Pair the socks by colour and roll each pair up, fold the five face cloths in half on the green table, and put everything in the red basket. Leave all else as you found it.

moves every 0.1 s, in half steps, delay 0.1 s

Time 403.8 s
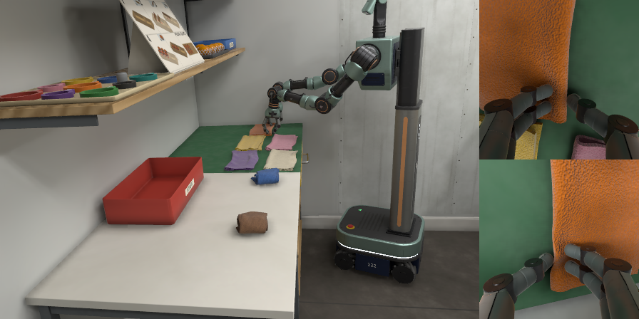C518 R544648860482598503403482519011t500485646i512514647m488513648e631577839 L536648816484598507598517489015t500517646i512485647m488484647e609600765

Rt500506499i500494499m500492499 Lt500495500i500505500m500506499
Rt500506499i500494499 Lt500495500i500505500m500506500
Rt500506500i500494500m500498499 Lt500494500i500506500m500502500
Ri500493499 Lt500494499i500507499
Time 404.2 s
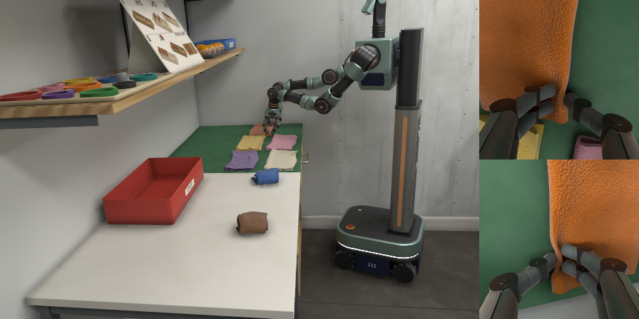C518 R543648860482598504404481519004t500489646i512511647m488511648e631577839 L535648816483598508598517489009t500514646i512488647m488486648e609601765

R509508497t500501499i500493499 L504508499t500493499i500508499
Rt500511494i500489495m500487495 L504508499t500497498i500504498m500504498
Rt500521488i500482491m500480491 Lt500487494i500511495m500512495
Rt500528483i500476487m500474488 Lt500478488i500519491m500520492
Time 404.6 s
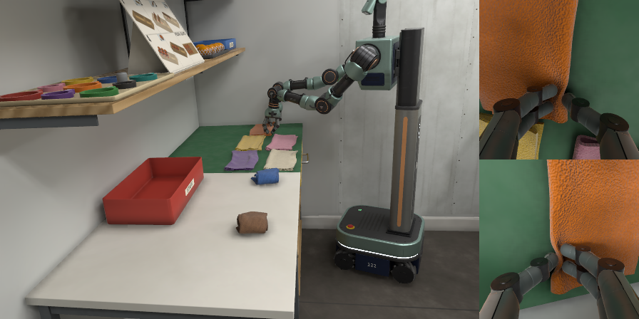C518 R543648860481598504404481519002t500491646i512509648m488510647e631577839 L535648816483598508598518489007t500512646i512490648m488486647e609601764

Rt500527484 Lt500472484i500523488m500524489
Ri500478489 Li500522489
hold
hold
R509508497
Rm500477488 L506510499
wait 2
R509502497 L505504497500502498500
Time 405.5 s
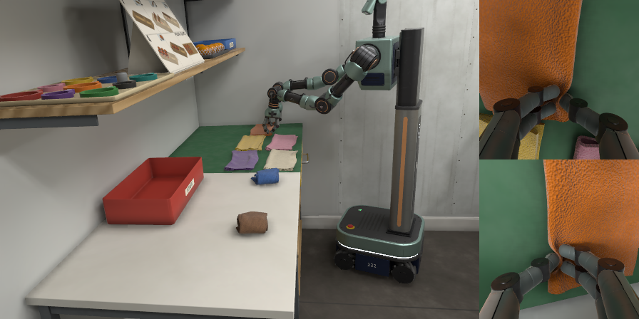C518 R544648860481598504404481519000t500492645i512508647m488509647e631577839 L535648816483598508598518489000t500508645i512492646m488490646e609601765

R506496499 L505496497
R502482498500496500500 L500482498502504500500
R498464500500496502500 L496466499504508503500
R492452499501496506500 L490454500507508507500
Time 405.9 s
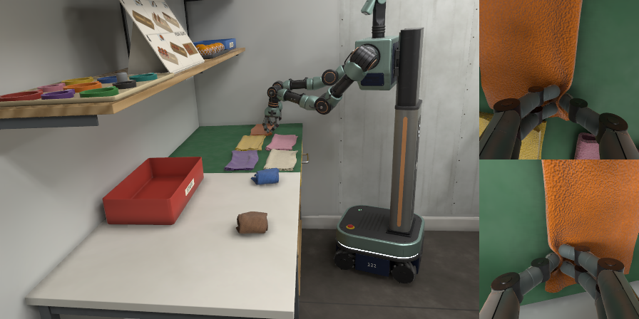C518 R543646860482598503403481517000t500492645i512508647m488508647e631578839 L535645816483598509597518487000t500508645i512493646m488492645e609601764

R486444501502498511500 L484446501508506512500m500518491
R481446503502498513500 L479446502508504512500
R479452502502500513500 L477452502508502512500
R486470501 L484470501
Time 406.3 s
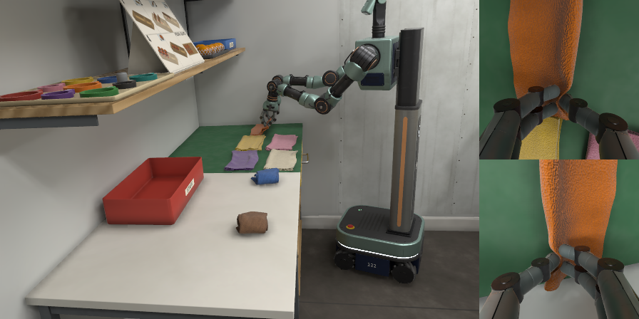C518 R539635861474597504405474516000t500492645i512508647m488508647e632579837 L531635816476596516595526484000t500508645i512493646m488492646e608601764

R496488499 L494488499501500504500
R502496500
hold
L504498501
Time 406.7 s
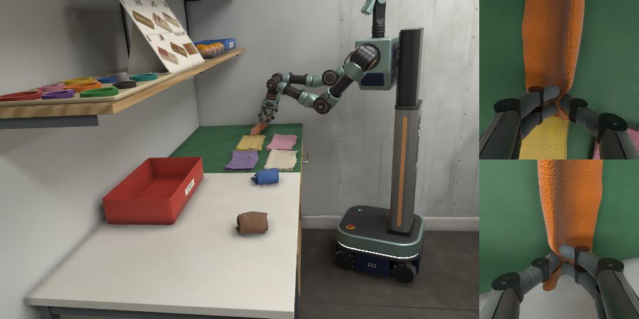C518 R537633861473596504405472516000t500492645i512508647m488508647e631578837 L529633816474595517594529485000t500508645i512493646m488492646e608600764

hold
hold
L502500500
hold
hold
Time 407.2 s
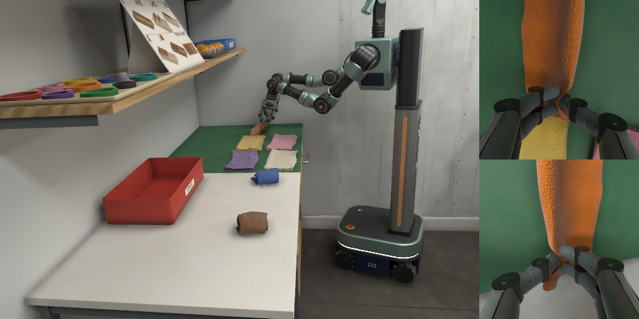C518 R537633861472596504405472516000t500492645i512508647m488508647e631578838 L529633817474595517594529485000t500508645i512493646m488492646e608600764

hold
R500490500501498504500 L498490500502500502500
R494480501501498506500 L494480501503502505500
R484466501502500511500 L484464501505502507500
R473454503503500515500 L473454503508502512500
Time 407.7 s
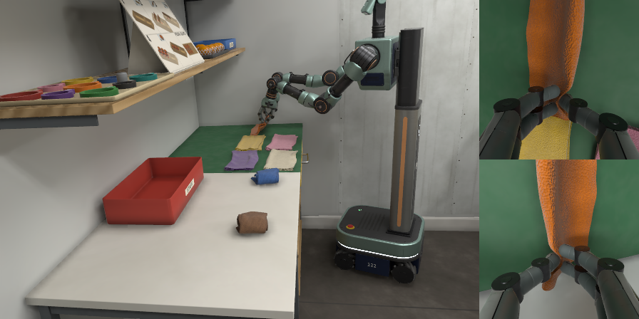C518 R536630861470595505406469515000t500492645i512508647m488508647e631579837 L528630817472594518594531484000t500508645i512493646m488492646e608600764

R467448504503500519500 L467448504509502516500
R467450504502500521500 L465450504509502520500
R465452504504500521500 L463450504506502521500
R462454505505500519500 L462454505507502519500
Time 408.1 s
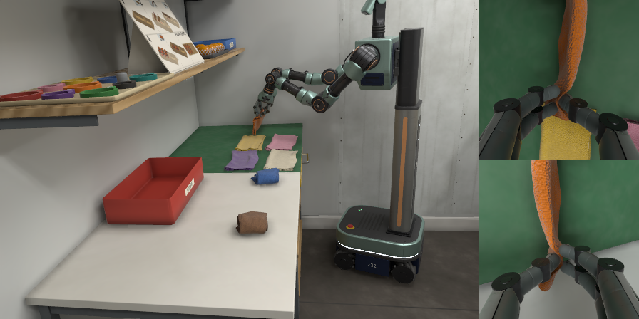C518 R528620862457590507411456514000t500493645i512508647m488508647e630577837 L520620818461589525589543485000t500508645i512493646m488492646e605599764

R462452505503500519500 L460454505507502519500
R462452505502500521500 L460454505507502519500
R462454505502500521500 L460454505507502519500
R464454506505500519500 L462452505509504520500
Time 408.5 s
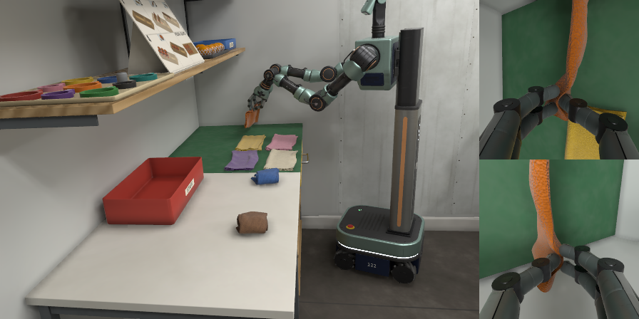C518 R519610864445583509418444513000t500493645i512508647m488508647e629573838 L511610820450581529582555486000t500508645i512492646m488492646e602596764

R464452506504500521500 L462452505506504521500
R465452504504500523500 L465452504506502523500
R466450506504500525500 L465452504506502523500
R469452505504500525500 L464452506506502523500
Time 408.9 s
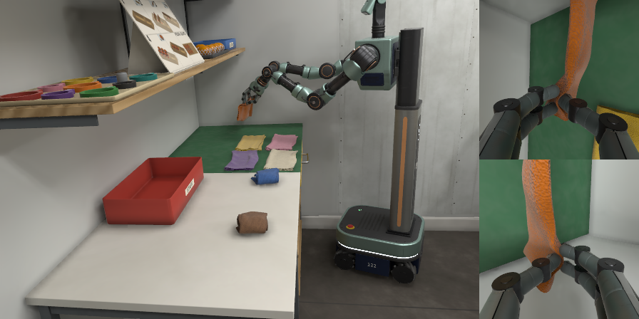C518 R510600865433573511428432511000t500493645i512508647m488508647e627568839 L502601821439571534572568488000t500508645i512492646m488492646e599594763

R467450504504500525500 L464450506506502523500
R467452504504498523500 L467452504506502523500
R473458505504500521500 L473458503506500521500
R481466505503500517500 L479466502505500517500
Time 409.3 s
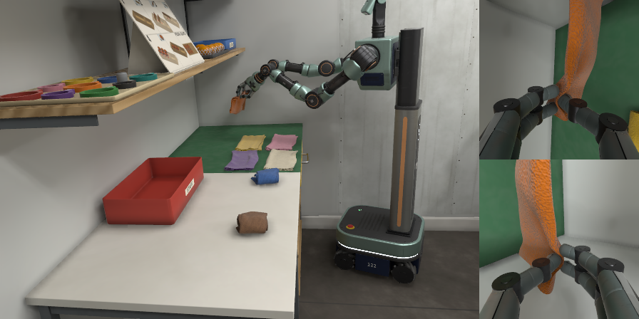C518 R503592866423562512439422509000t500493645i512508647m488508647e626564840 L495592822430561537561578489000t500508645i512492646m488492646e596592763

R490476500502500513500 L487476502502500513500t500476486
R496482501501500508500 L492484501501502508500
hold
hold
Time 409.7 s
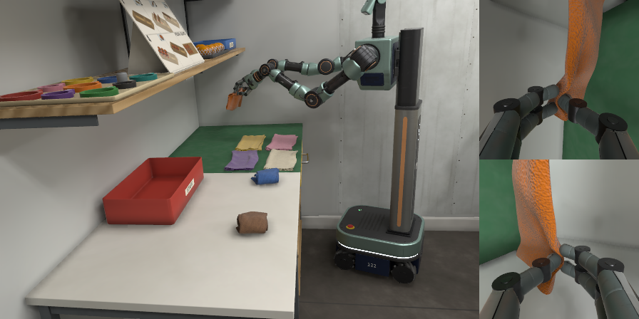C518 R499586867417554513447416508000t500494645i512508647m488508647e625561840 L491586823424553539554584491000t500507645i512492647m488492646e596592762

hold
hold
hold
hold
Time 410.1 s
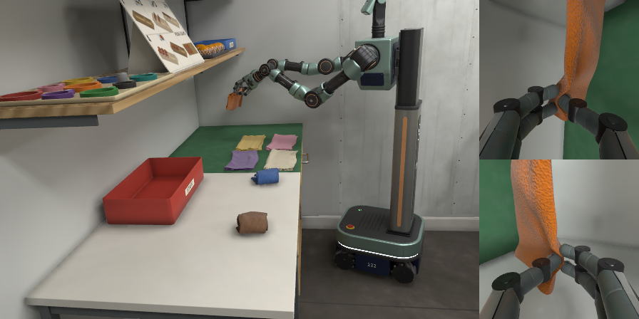C518 R499586867417554513447416508000t500494645i512508647m488508647e625561841 L491586823424553539554584491000t500507645i512492647m488492646e595592762

hold
R509498497 L502496498
hold
hold
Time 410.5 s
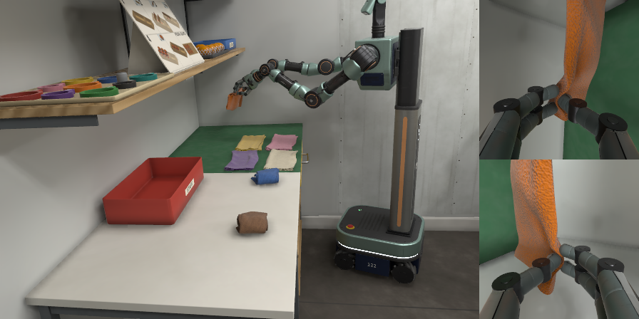C518 R499587867417554513447416509000t500494645i512508647m488508647e625562840 L491586823424553539554584491000t500507645i512492647m488492646e595592762

hold
hold
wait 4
B500503500
B500507501
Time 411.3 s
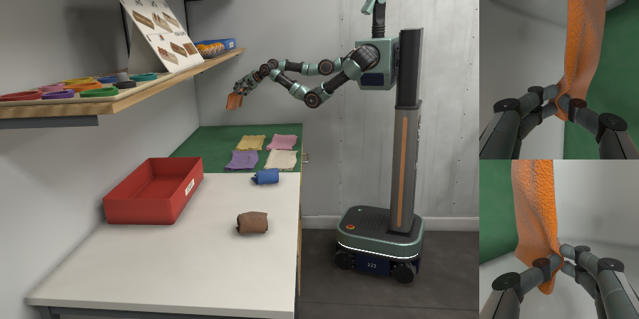C518 R499586867417554513447416508000t500494645i512508647m488508647e626562840 L491586823424553539554584491000t500507645i512492647m488492646e595592762

B500513501
B500518502
B500523503
B500528504
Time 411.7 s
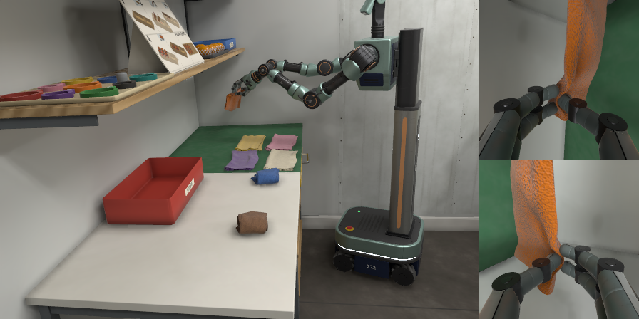C518 R496586861417554513447416508000t500494645i512508647m488508647e623562836 L488586817424553538554584491000t500507645i512492647m488492646e593592758

B500533504
B500537504
B500541505
B500546506
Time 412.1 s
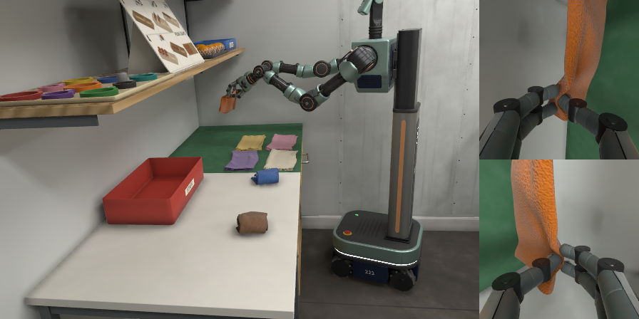C518 R488586846417554512446416508000t500494645i512508647m488508647e616562824 L480586802424553538554584491000t500507645i512492647m488492646e587592745

B499550506
R503496494 B499553506
B500558507
B500561508
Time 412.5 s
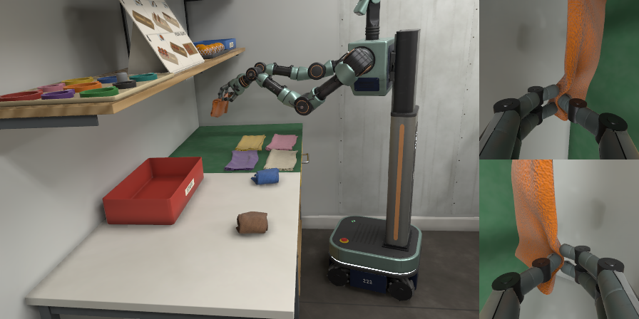C518 R476586823417554510446416507000t500494645i512508647m488508647e605562804 L469586779423553536554584492000t500507645i512492647m488491646e577592725

B499563508
B499567508
B500569508
B500572509
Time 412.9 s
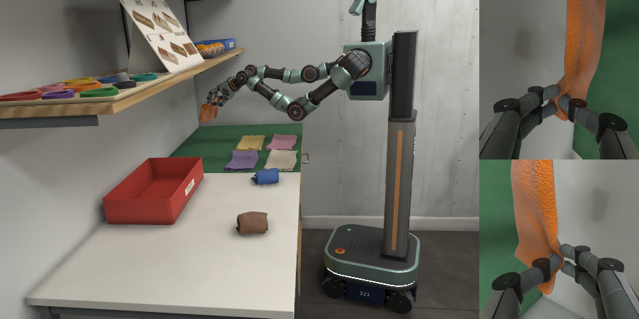C518 R462586795416554508446416505000t500494645i512508647m488508647e591562779 L456586750422553534554584494000t500507645i512492647m488491646e565592699

B499573509
B499574509
B499575509
B500577509
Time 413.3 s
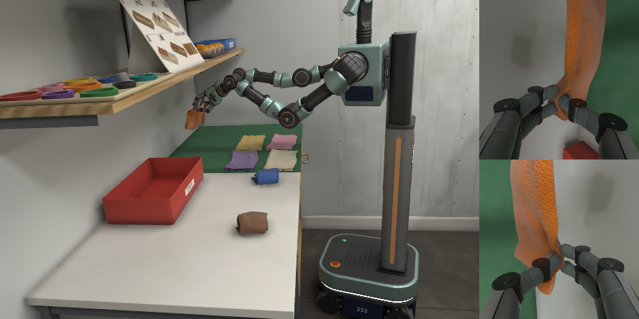C518 R448586765416554507446416504000t500494645i512508647m488508647e576562749 L443586720422553533554584495000t500507645i512492647m488491646e552592669

B499578509
B499578510
B499578510
B500576509
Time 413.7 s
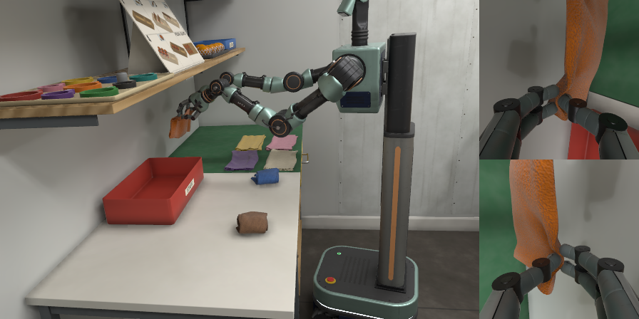C518 R431586725416554504446416502000t500494645i512508647m488508647e561562717 L427586681421553530554584497000t500507645i512492647m488491646e540592636

B500575509
B499575509
B499572509
B499571509
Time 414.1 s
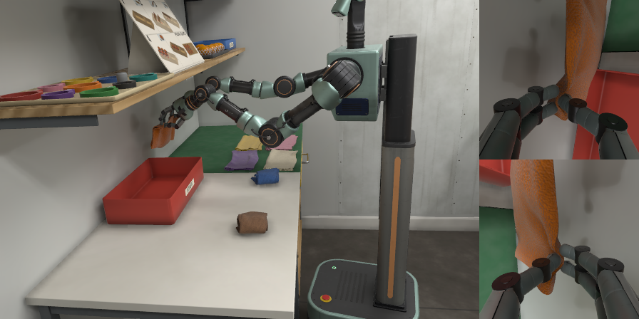C518 R417587691416554502446416501000t500494645i512508647m488508647e547562686 L414586646420553528555584498000t500507645i512492647m488491646e528592604

B500570508
B500566508
B500564508
B499560508
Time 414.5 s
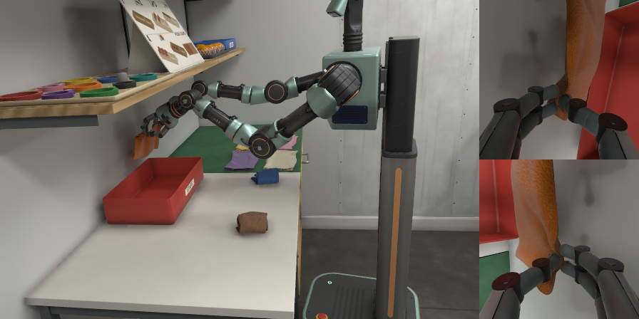C518 R405586658416554500446416500000t500494645i512508647m488508647e535562656 L404586613419553526554584500000t500507645i512492647m488491646e518592574

B499557507
B500553506
B500550506
B500547506
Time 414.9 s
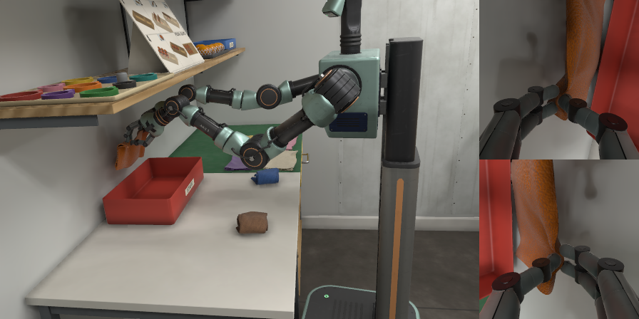C518 R396586632416554498446416498000t500494645i512508647m488508647e526562632 L396586587419553525554584501000t500507645i512492647m488491646e510592549

B500541505
B500537504
B499532504
B500527503
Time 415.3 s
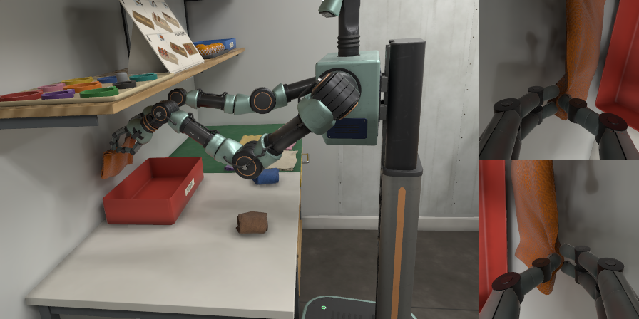C518 R390586614416554497446416498000t500494645i512508647m488508647e519562613 L390586569418553524554584501000t500507645i512492647m488491646e505592531

B500522503
B500517502
B500512501
B500507501
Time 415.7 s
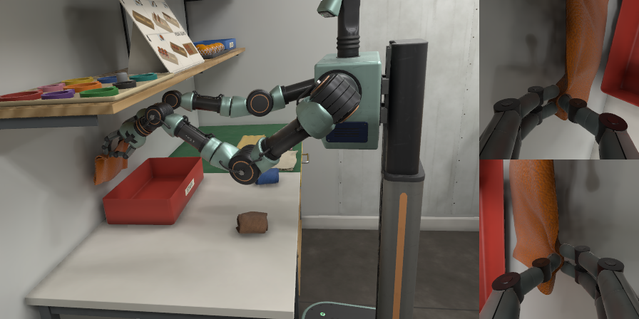C518 R386586602416554496446416497000t500494645i512508647m488508647e516562603 L387586557418553523554584502000t500507645i512492647m488491646e502592520

hold
hold
hold
hold
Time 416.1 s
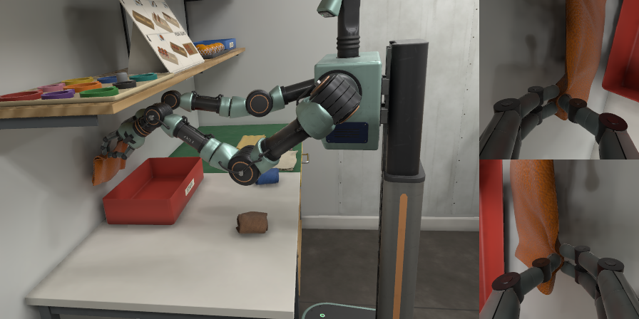C518 R386586601416554496446416497000t500494645i512508647m488508647e515562601 L387586556418553523554584502000t500507645i512492647m488491646e502592519

hold
hold
hold
hold
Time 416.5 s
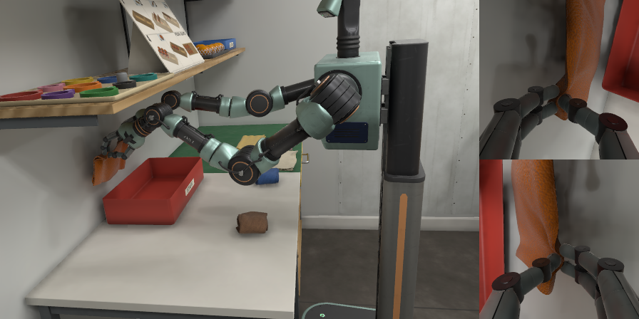C518 R386586601416554496446416497000t500494645i512508647m488508647e515562601 L387586556418553523554584502000t500507645i512492647m488491646e502592519

hold
hold
hold
R509500504 L505498505
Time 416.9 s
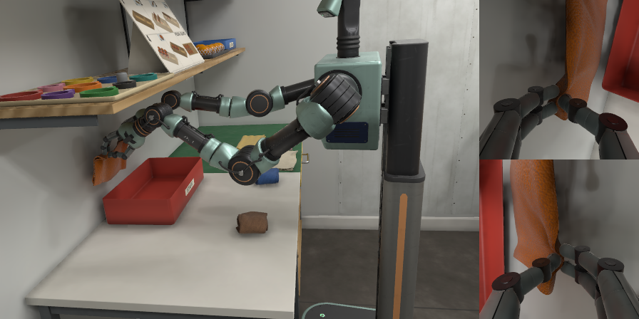C518 R386586601416554496446416497000t500494645i512508647m488508647e515562601 L387586556418553523554584502000t500507645i512492647m488491646e502592519

R516502511500502500500 L508502510500502500500
R525506521498504498500 L513506519500504500500
R532510528498506498500 L517510527500506498500
R539514533498506498500 L520514534498508498500
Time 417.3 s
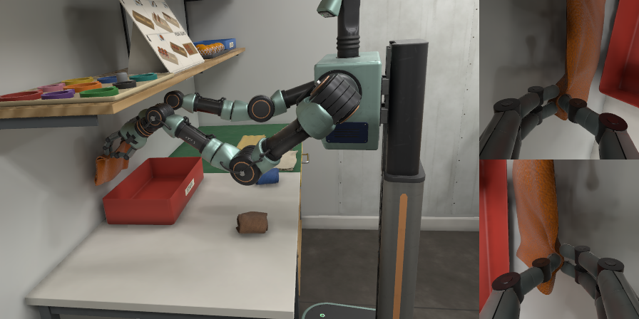C518 R389587604416555497445416499000t500494645i512508647m488508647e517567601 L388587559419553524555584501000t500507645i512492647m488491646e503592520

R542520538498506498500 L522520538498508498500
R542522538498508498500 L521524540498508498500
R540528536498510498500 L522528538498510498500
R535534531497510495500 L519532532499512496500
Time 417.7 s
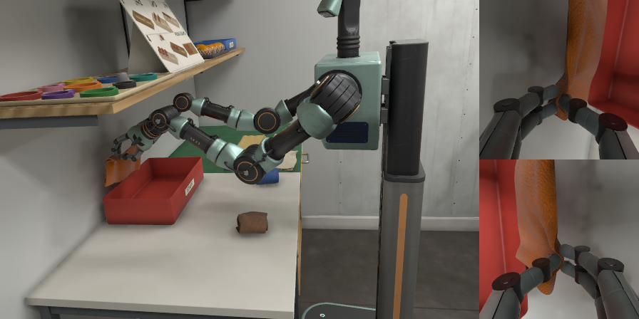C518 R397592612417556501444417503000t500494645i512508647m488508647e522579602 L392592567421555528556583496000t500507645i512492647m488491646e505593523

R528540525497510495500 L516540525499512496500
R517548517497508493500 L509550516499510494500
R509554506497506491500 L505556507497506491500
R502558500497502491500 L500556500497502491500
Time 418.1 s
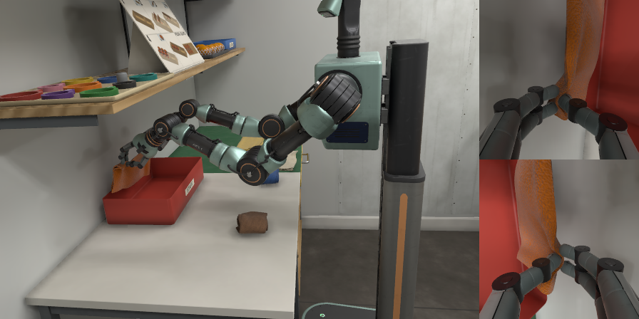C518 R402602617420560505441420508000t500493645i512508647m488508647e525586602 L395602572426558533559580491000t500507645i512492647m488492646e508595524

R500558498497500491500 L500558498497500491500
R502556500497498491500 L500558498499498492500
R502552500497498491500 L500552500499498492500
R502540500 L502540500
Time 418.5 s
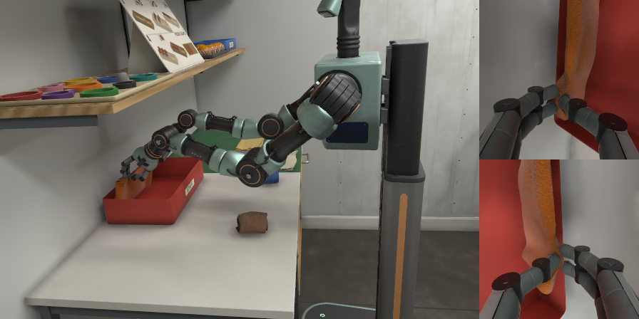C518 R402613617424564504436424510000t500493645i512508647m488508647e525586604 L394614572429563532564576490000t500507645i512492647m488492646e507595523

R502522500500500498500 L502522500498500498500
R504510499500500498500 L502510498
hold
hold
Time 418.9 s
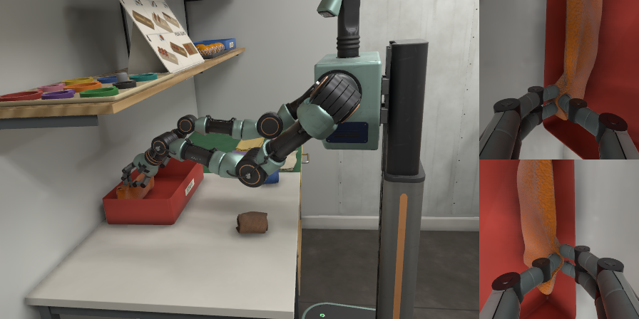C518 R402620617426567503434426510000t500493645i512508647m488508647e525585605 L394620572431565532566575490000t500508645i512492647m488492646e507595522

R502496500
hold
hold
hold
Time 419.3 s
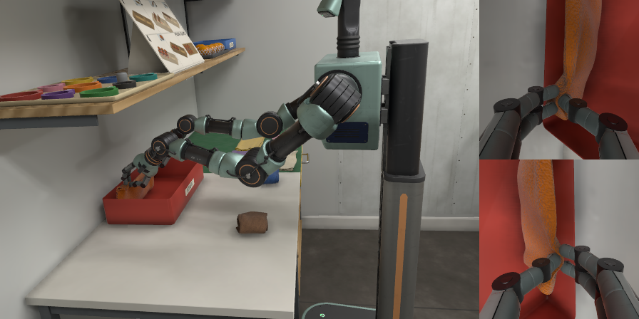C518 R401620617426567503434426510000t500493645i512508647m488508647e524584605 L394620572431565532566575490000t500508645i512492647m488492646e507595522

hold
R502498498
R500498498
R500496498
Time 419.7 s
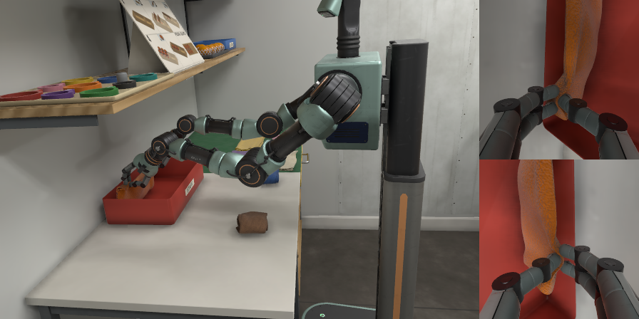C518 R401620617426567503434426510000t500493645i512508647m488508647e524584605 L394620572431565532566575490000t500508645i512492646m488492646e507595522

hold
hold
hold
R498498500500500502500 L496498499
R492502501499500504500 L489502502501500504500
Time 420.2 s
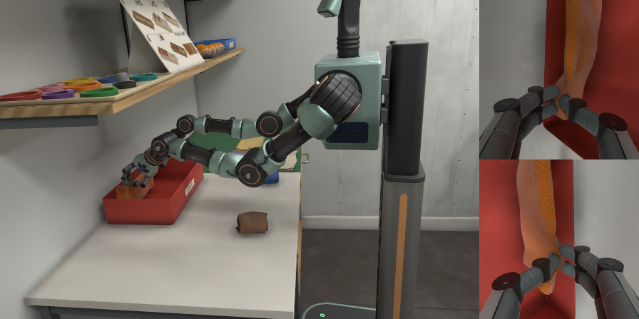C518 R401620617426567503434426510000t500493645i512508647m488508647e524584605 L394620572431565532566575490000t500508645i512492647m488492646e507595522

R485510503501500508500 L486508501503500509500
R486516501502500511500 L487518502500500510500
R500520500500500502500 L498520500500500502500
R514520499499500492500 L513522498497498491500
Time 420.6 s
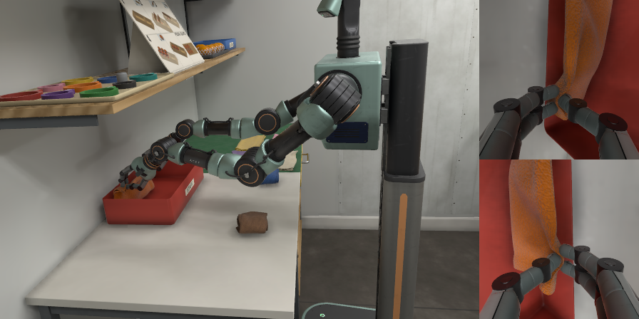C518 R397623617422563503438422509000t500493645i512508647m488508647e523581606 L391623573428562532562578490000t500507645i512492647m488492646e506594522

R523520498498500487500 L521522496496498487500
R527520495498500487500 L525520496496498487500
R527520495498500487500 L525522496496498487500
R525522494498500487500 L525522496498500487500
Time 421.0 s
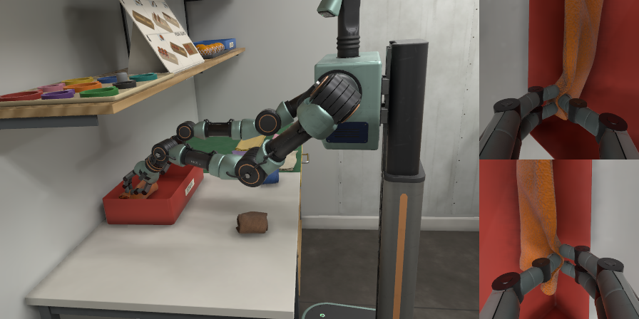C518 R401627617427569503432427510000t500493645i512508647m488508647e523582606 L394628572433568530568573489000t500508645i512492646m488492646e506595522

R525522496498500487500 L525522496498500489500
R525522496498500487500 L523522496498500489500
R525520496498500489500 L525522496498500489500
R527522497498500489500 L525522496496498489500
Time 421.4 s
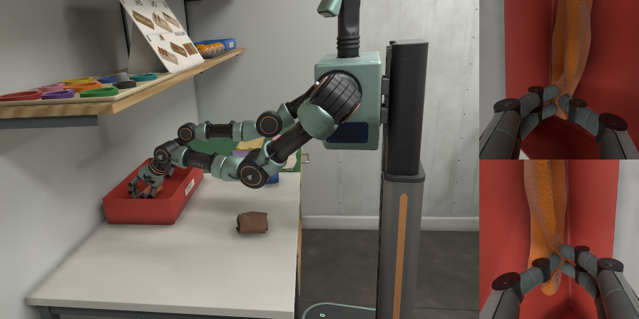C518 R406633616434575502426434511000t500493645i512508647m488508647e524584606 L399633572438573528574566488000t500508645i512492646m488492646e508596522

R527522495498500487500 L525522496496498487500
R525522496498500487500 L525520496496500487500
R525522496499500486500 L525522494497500485500
R525522496499500484500 L523522496497500485500
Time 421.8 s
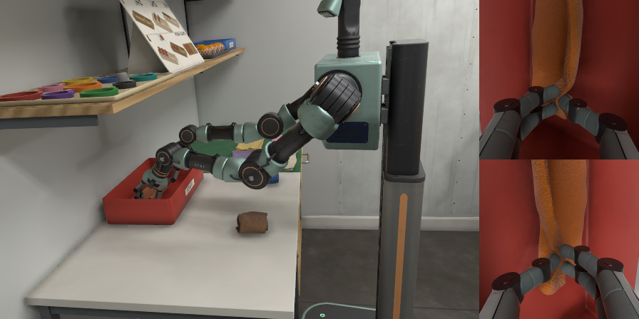C518 R411639615441581500420442512000t500493645i512508647m488508647e525585605 L405639571446580526580558487000t500508645i512492646m488492646e509597522

R525520494497500483500 L523522496497498483500
R525518494497500485500 L523520496497498483500
R523516498499500486500 L521516496497500485500
R519512497498500487500 L517512497498500489500
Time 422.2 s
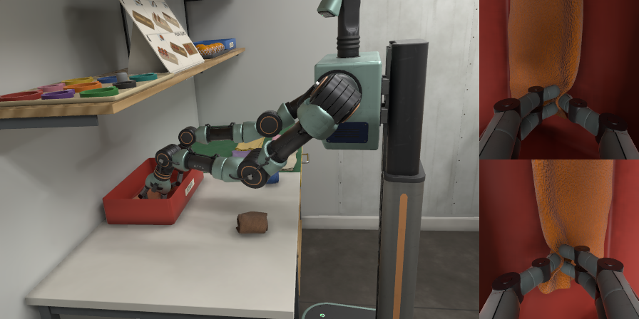C518 R416644614451587499414451513000t500493645i512508647m488508647e524584606 L409644570455586523587548487000t500508645i512493646m488492646e508596522

R514508499499500492500 L513508498499500494500
R513504498499500496500 L508504499499500496500
R508500499
hold
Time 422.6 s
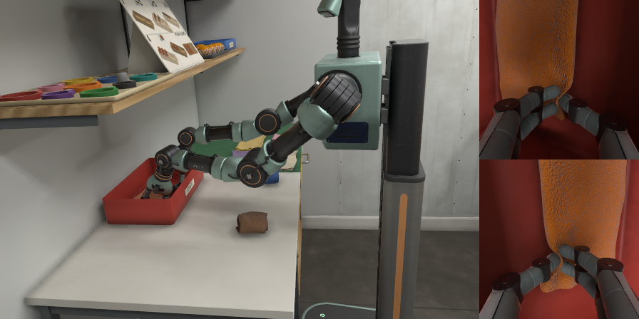C518 R418646614455589498411456514000t500493645i512508647m488508647e523582606 L411646570459589522589544486000t500508645i512493646m488492646e507595522

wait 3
R504496499t500522487i500482490m500480490 Lt500479487i500518491m500516492
Rt500508494i500494495m500493495 L504496499t500492495i500506496m500505497
R504496499t500492500i500507499m500507499 Lt500507499i500492499m500493500
Rt500486501i500512500m500512500 Lt500513501i500488501m500488501
